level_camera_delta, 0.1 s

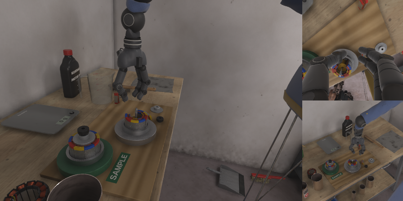R -57 280 627, 0 100 1, 76 -1 65, 32, tips 0 -28 177, 15 26 178, -15 27 179. Camera 399, 3 43 90, 100 -7 0

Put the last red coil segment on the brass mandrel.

R467501554499493500501t500500500i500500500m500500500
